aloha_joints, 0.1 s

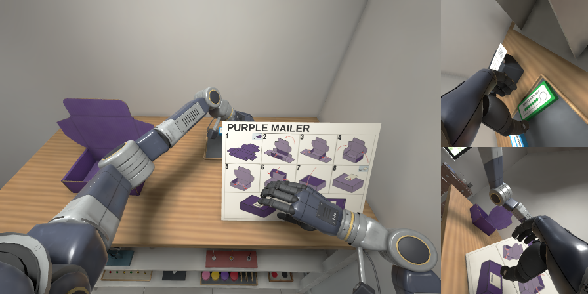R joints 97 30 -97 121 103 -62 -75, 368 -60 143, 37 65 -66, 2 70 71, 60, tips 15 10 124, 21 85 126, 4 85 125, -12 86 121, -27 87 109. L joints 13 73 -61 39 89 -63 -83, 694 47 70, 37 -3 -93, -1 100 -4, 64, tips 15 -7 125, 21 -86 125, 4 -86 125, -12 -87 122, -28 -89 109. Torso joints 529. Base. Head 12 44. Camera 114 17 574, 70 15 -70, 21 -98 0
[0.221, 1.275, -1.057, 0.681, 1.558, -1.096, -1.440, 0.67, 0.015, -0.007, 0.125, 0.021, -0.086, 0.125, 0.004, -0.086, 0.125, -0.012, -0.087, 0.122, -0.028, -0.089, 0.109, 1.688, 0.528, -1.688, 2.106, 1.793, -1.085, -1.304, 0.63, 0.015, 0.010, 0.124, 0.021, 0.085, 0.126, 0.004, 0.085, 0.125, -0.012, 0.086, 0.121, -0.027, 0.087, 0.109, 0.529, 0.000, 0.000, 0.000, 0.209, 0.766]

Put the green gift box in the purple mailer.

[0.225, 1.260, -1.047, 0.680, 1.566, -1.087, -1.458, 0.67, 0.015, -0.008, 0.124, 0.021, -0.086, 0.125, 0.004, -0.086, 0.125, -0.012, -0.087, 0.122, -0.028, -0.089, 0.109, 1.687, 0.529, -1.687, 2.107, 1.793, -1.085, -1.304, 0.62, 0.015, 0.009, 0.124, 0.021, 0.085, 0.126, 0.004, 0.085, 0.125, -0.012, 0.086, 0.121, -0.027, 0.087, 0.109, 0.529, 0.000, 0.000, 0.000, 0.208, 0.766]
